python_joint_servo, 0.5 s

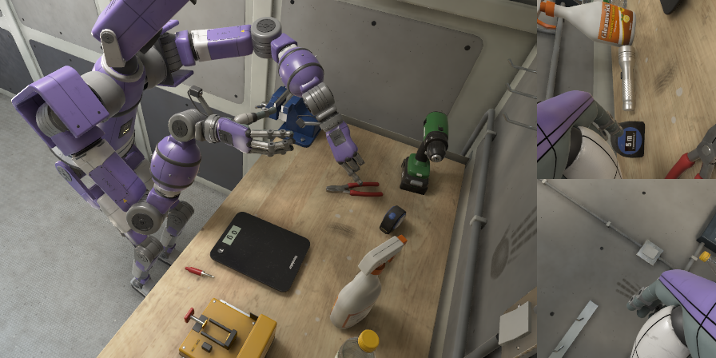R joints 66 2 -27 131 -17 -68 110, 562 -16 1202, 71 70 12, 69 -71 13, 96, tips 15 -12 123, 21 106 124, 4 106 125, -13 107 122. L joints 134 38 -111 79 73 -33 -15, 727 178 984, 55 34 -77, -52 85 0, 66, tips 15 9 124, 15 -102 125, 6 -44 74, -10 -40 66. Torso joints 374. Camera 808 -608 1693, -28 63 -72, 89 46 6
right.servo_j([1.157, 0.043, -0.475, 2.286, -0.303, -1.192, 1.919])
right.gripper.move(0.096)
right.move_thumb(0.015, -0.012, 0.123)
right.move_index(0.021, 0.106, 0.124)
right.move_middle(0.004, 0.106, 0.125)
right.move_ring(-0.013, 0.107, 0.122)
left.servo_j([2.342, 0.659, -1.942, 1.384, 1.267, -0.574, -0.264])
left.gripper.move(0.066)
left.move_thumb(0.015, 0.009, 0.124)
left.move_index(0.015, -0.102, 0.125)
left.move_middle(0.006, -0.044, 0.074)
left.move_ring(-0.010, -0.040, 0.066)
torso.move(0.374)

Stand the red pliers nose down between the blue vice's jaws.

left.servo_j([2.299, 0.649, -1.941, 1.346, 1.254, -0.540, -0.275])
left.gripper.move(0.050)
left.move_thumb(0.015, -0.003, 0.124)
left.move_index(0.015, -0.090, 0.125)
